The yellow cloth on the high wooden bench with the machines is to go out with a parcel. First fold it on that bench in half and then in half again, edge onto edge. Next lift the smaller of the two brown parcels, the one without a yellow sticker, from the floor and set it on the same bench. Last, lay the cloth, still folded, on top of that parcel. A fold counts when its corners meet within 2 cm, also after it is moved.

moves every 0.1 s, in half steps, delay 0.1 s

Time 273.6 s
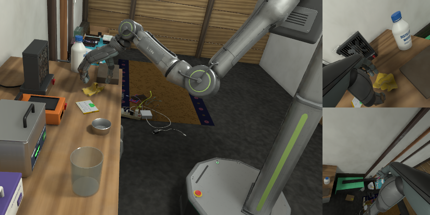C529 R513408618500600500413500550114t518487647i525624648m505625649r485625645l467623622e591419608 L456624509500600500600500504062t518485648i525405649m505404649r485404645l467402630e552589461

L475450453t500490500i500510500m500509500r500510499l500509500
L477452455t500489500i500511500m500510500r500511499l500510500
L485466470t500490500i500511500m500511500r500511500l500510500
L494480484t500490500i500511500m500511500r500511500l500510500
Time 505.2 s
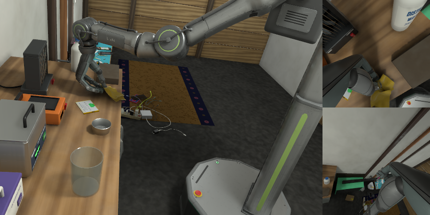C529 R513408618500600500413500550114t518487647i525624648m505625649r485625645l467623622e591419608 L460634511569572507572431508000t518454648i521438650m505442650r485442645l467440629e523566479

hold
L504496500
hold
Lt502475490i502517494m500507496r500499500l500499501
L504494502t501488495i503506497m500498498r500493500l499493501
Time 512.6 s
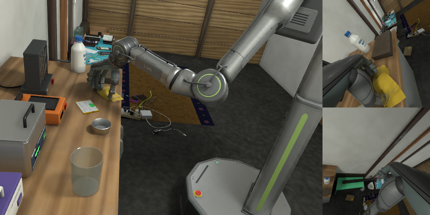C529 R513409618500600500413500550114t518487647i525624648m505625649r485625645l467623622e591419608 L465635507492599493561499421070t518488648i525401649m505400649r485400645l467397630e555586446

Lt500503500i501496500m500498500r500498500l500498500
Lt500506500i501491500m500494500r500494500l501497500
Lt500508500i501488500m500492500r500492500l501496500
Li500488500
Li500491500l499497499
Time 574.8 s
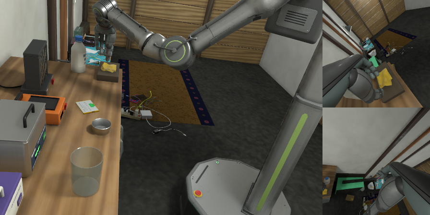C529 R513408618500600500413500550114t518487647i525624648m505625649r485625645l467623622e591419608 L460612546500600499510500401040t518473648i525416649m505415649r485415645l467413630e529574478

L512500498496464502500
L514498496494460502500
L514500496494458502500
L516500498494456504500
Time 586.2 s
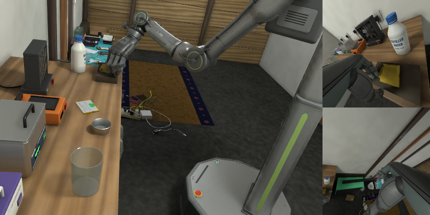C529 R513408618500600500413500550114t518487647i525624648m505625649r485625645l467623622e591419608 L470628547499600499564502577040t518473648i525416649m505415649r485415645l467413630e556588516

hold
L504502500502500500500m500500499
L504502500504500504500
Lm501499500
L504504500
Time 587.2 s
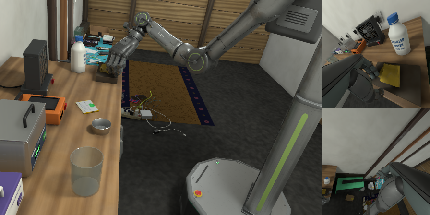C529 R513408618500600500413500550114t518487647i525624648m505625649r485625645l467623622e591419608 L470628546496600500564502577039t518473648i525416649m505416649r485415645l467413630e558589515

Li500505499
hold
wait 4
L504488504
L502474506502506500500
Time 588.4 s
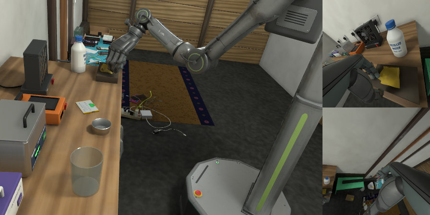C529 R513409618500600500413500550114t518487647i525624648m505625649r485625645l467623622e591419608 L470624548496600502569501572036t518473648i525423649m505415649r485415645l467413630e558589515

L498486512502514500500
hold
hold
hold
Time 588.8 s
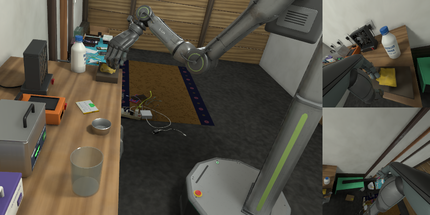C529 R513408618500600500413500550114t518487647i525624648m505625649r485625645l467623622e591419608 L469622551497600504576500565036t518473648i525423649m505415649r485415645l467413630e557589514

hold
Li500505500m500492500
hold
Li500505500m500492500
Lm500491500
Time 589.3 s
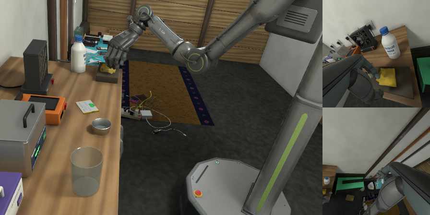C529 R513408618500600500413500550114t518487647i525624648m505625649r485625645l467623622e591419608 L469621551497600504576500565038t518473648i525427649m505408649r485415645l467413630e557589514

Lm500492500
hold
hold
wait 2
L502496502500494500500t500504500i500483500m500512500r500496500l500496500
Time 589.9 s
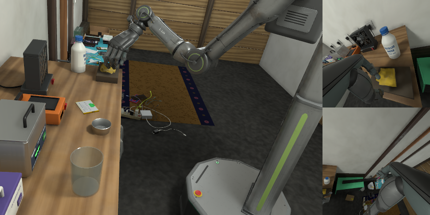C529 R513408618500600500413500550114t518487647i525624648m505625649r485625645l467623622e591419608 L469621551497600504576500565041t518473648i525429649m505399649r485415645l467413630e557589514

L502496504498486498500t500507500i500479500m500509500r500493500l500492500
L500496506498478498500t500510500i500479500m500502500r500490500l500490500
L500496506498472498500t500511500i500486500m500493500r500489500l500490500
L500496506498468498500t500511500i500489500m500490500r500489500l501493500
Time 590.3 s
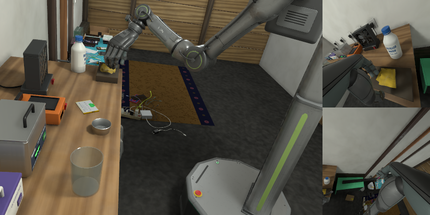C529 R513408618500600500413500550114t518487647i525624648m505625649r485625645l467623622e591419608 L468621551497600503570500572057t517481648i525407649m505406649r485406645l467403630e556588516

L498494506498464496500l501496500
L498494506496464496500l500497500
L498494506496464496500l499497500
L498496506498464498500
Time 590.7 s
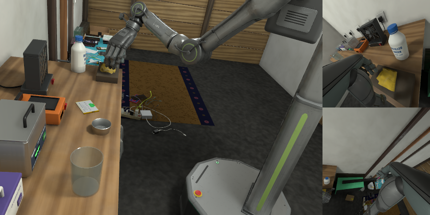C529 R513408618500600500413500550114t518487647i525624648m505625649r485625645l467623622e591419608 L468621552499600502554499584074t517490648i525398649m505398649r485397645l468396630e551583520

L498496504498464498500
L498498504498464498500
L498498506498464498500
L500498506500464500500
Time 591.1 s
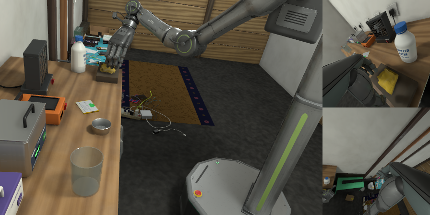C529 R513408618500600500413500550114t518487647i525624648m505625649r485625645l467623622e591419608 L467621553500600500534500594075t517491648i525398649m505398649r485397645l467395630e545576524

L500498506500464500500
L500498506500466500500
L500498506500468500500
L500498504500474500500
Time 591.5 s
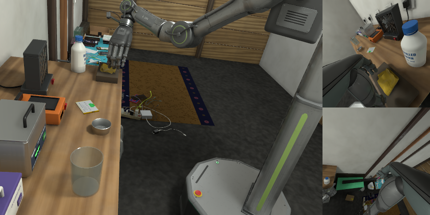C529 R513408618500600500413500550114t518487647i525624648m505625649r485625645l467623622e591419608 L466621554500600500514500599075t517491648i525398649m505398649r485397645l467395630e539570528

L500498504500478500500
hold
hold
hold
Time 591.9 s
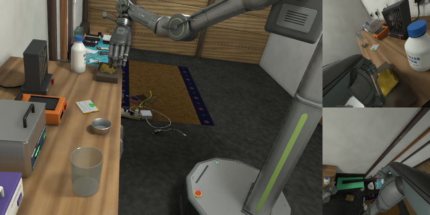C529 R513408618500600500413500550114t518487647i525624648m505625649r485625645l467623622e591419608 L466622555500600500502500600075t517491648i525398649m505398649r485397645l467395630e535564530

hold
L504512500502498500500
L504524500502494502500
L504532500
L504526502500494502500
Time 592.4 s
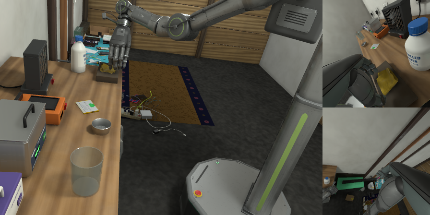C529 R513408618500600500413500550114t518487647i525624648m505625649r485625645l467623622e591419608 L466624555500600500500500600075t517491648i525398649m505398649r485397645l467395630e535564530

L504516502
L504504500500498502500
hold
hold
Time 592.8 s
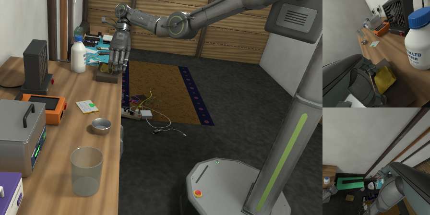C529 R513408618500600500413500550114t518487647i525624648m505625649r485625645l467623622e591419608 L466628555499600500498500600075t517491648i525398649m505398649r485397645l467395630e534563531

hold
hold
L502498500
L502500500
L502502500
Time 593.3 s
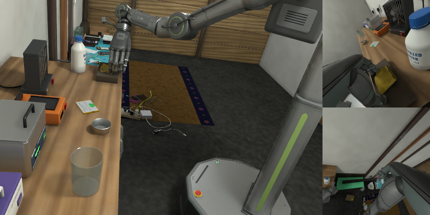C529 R513408618500600500413500550114t518487647i525624648m505625649r485625645l467623622e591419608 L466628555499600500498500600075t517491648i525398649m505398649r485397645l467395630e535563531

L504502498
L504502498
hold
hold
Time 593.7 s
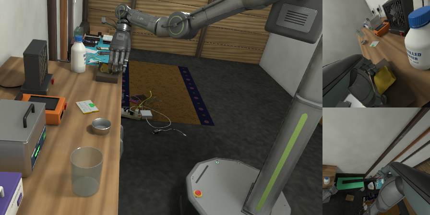C529 R513408618500600500413500550114t518487647i525624648m505625649r485625645l467623622e591419608 L466628555498600500498500600074t517491648i525398649m505398649r485397645l467395630e534563531

Li499500500
Lm499500500
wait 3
L506502500i500499500m500500501
hold
hold
L504502498
hold
hold
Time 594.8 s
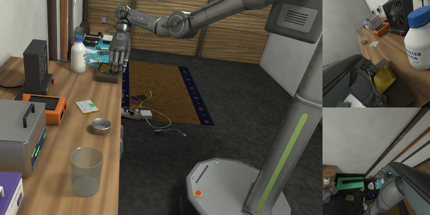C529 R513408618500600500413500550114t518487647i525624648m505625649r485625645l467623622e591419608 L466628555498600500498500600075t517491648i525398649m504398649r485397645l467395630e534562532

Li500512500
hold
hold
hold
hold
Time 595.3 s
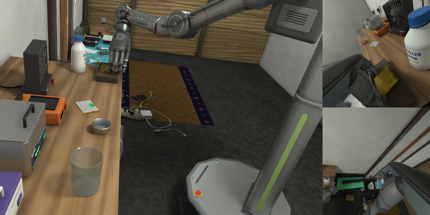C529 R513408618500600500413500550114t518487647i525624648m505625649r485625645l467623622e591419608 L466628555498600500498500600070t517491648i525408649m504398649r485397645l467395630e534562532

hold
hold
hold
hold
Li500507500
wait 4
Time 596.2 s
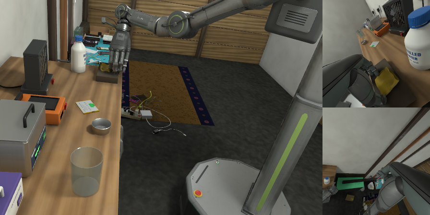C529 R513408618500600500413500550114t518487647i525624648m505625649r485625645l467623622e591419608 L466628555498600500498500600066t517491648i524414649m504398649r485397645l467395630e534562532

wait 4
L506486496502502500500
L504470494504504498500
L502458490508510498500
L498460488510512498500
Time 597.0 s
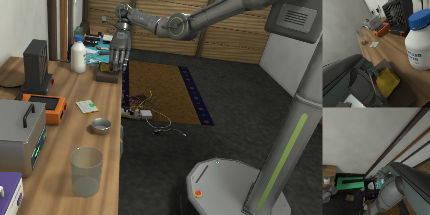C529 R513409618500600500413500550114t518487647i525624648m505625649r485625645l467623622e591419608 L466626555499600501499499600066t517491648i524415649m504398650r485397645l467395630e535564531

L502474490506510498500
L502486494504506498500
hold
hold
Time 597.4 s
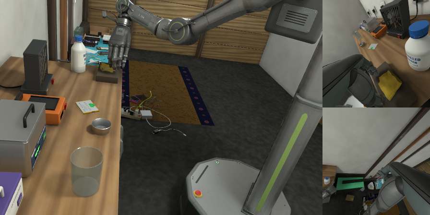C529 R513408618500600500413500550114t518487647i525624648m505625649r485625645l467623622e591419608 L466622554500600505505495600066t517491648i524415649m504398650r485397645l467395630e536567527

hold
hold
Lt500505500i501496500m500503499
Lt498513500i501490500m500512500
Li500491500m499509503
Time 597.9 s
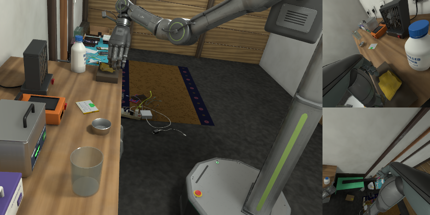C529 R513408618500600500413500550114t518487647i525624648m505625649r485625645l467623622e591419608 L466622554501600505505495600067t517492648i525415649m504399649r485397645l467395630e536567527

Lm500508503
Lm500510501
Lm500513499
Lm500513498
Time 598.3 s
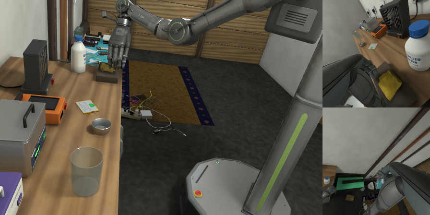C529 R513408618500600500413500550114t518487647i525624648m505625649r485625645l467623622e591419608 L466622554501600505505495600077t515504648i525406649m504411652r485397645l467395630e536567527

Lm501513498
Lm501509498
hold
hold
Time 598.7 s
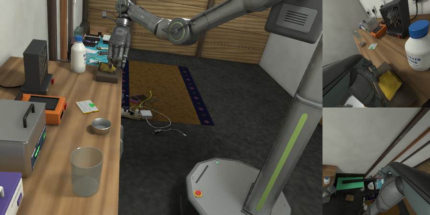C529 R513408618500600500413500550114t518487647i525624648m505625649r485625645l467623622e591419608 L466622554501600505505495600069t515504648i525406649m505428650r485397645l467395630e536567527

L504508510500500502500
L503520518498500504500
L503528520
L502526514
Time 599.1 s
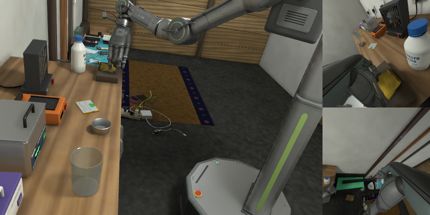C529 R513408618500600500413500550114t518487647i525624648m505625649r485625645l467623622e591419608 L466623555500600505505495600068t515504648i525406649m505429649r485397645l467395630e536567528

L502516506
hold
hold
hold
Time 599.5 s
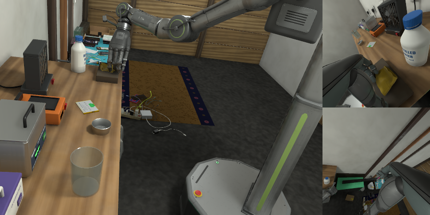C529 R513408618500600500413500550114t518487647i525624648m505625649r485625645l467623622e591419608 L465627557499600504505496600068t515504648i525406649m505429649r485397645l467395630e536565530

hold
hold
hold
L504500500
L504502500
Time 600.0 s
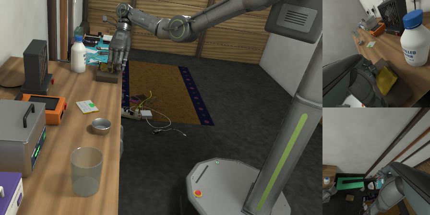C529 R513408618500600500413500550114t518487647i525624648m505625649r485625645l467623622e591419608 L465627557499600504505496600068t515504648i525406649m505429649r485397645l467395630e536565530

L504504500
hold
hold
hold
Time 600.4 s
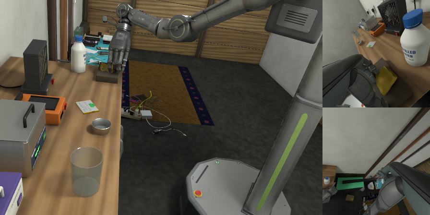C529 R513408618500600500413500550114t518487647i525624648m505625649r485625645l467623622e591419608 L465628557499600504505496600069t515504648i525405649m505429649r485397645l467395630e536565530

L504502498m500490500
Lm500491500
Lm500490500
Lm500494500
hold
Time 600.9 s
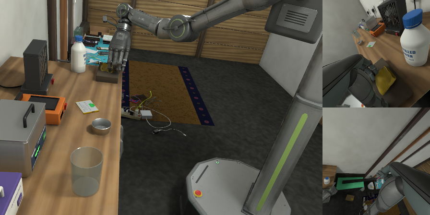C529 R513408618500600500413500550114t518487647i525624648m505625649r485625645l467623622e591419608 L465628557499600504505496600073t515504648i525405649m505420649r485397645l467395630e536565530

hold
hold
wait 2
L504484498502504500500
L504468496502510500500
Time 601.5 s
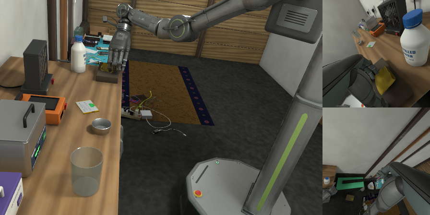C529 R513408618500600500413500550114t518487647i525624648m505625649r485625645l467623622e591419608 L465628557499600504505496600075t515504648i525405649m505417649r485397645l467395630e536565530

L506458492500520500500
L508458488496530500500
L513468482496538498500
L515474480496542498500
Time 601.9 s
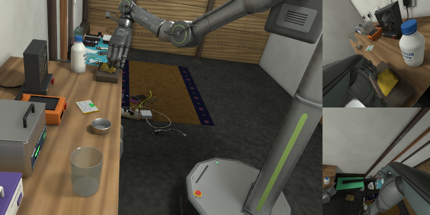C529 R513408618500600500413500550114t518487647i525624648m505625649r485625645l467623622e591419608 L466622555499600504517496598075t515504648i525405649m505416649r485397645l467395630e538569528

L515482476496544500500
L517486476498544502500
L517490474498544502500
L517490474498544502500
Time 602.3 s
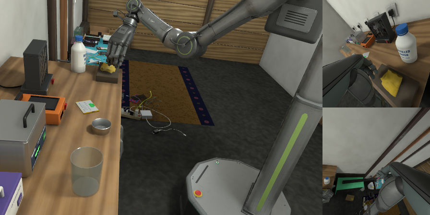C529 R513408618500600500413500550114t518487647i525624648m505625649r485625645l467623622e591419608 L468619552500600502542498591075t515504648i525405649m505416649r485397645l467395630e545578523

L515490474498542502500
L515490476498540502500
L513490480498534500500
L510492484498528500500
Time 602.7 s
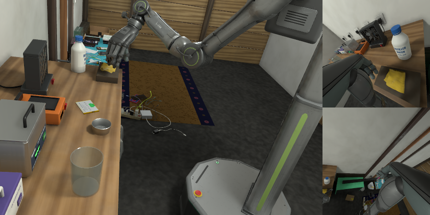C529 R513408618500600500413500550114t518487647i525624648m505625649r485625645l467623622e591419608 L470617547500600501563499578075t515504648i525405649m505416649r485397645l467395630e552585517

L506494490
L506496496500508502500
L504498498
hold
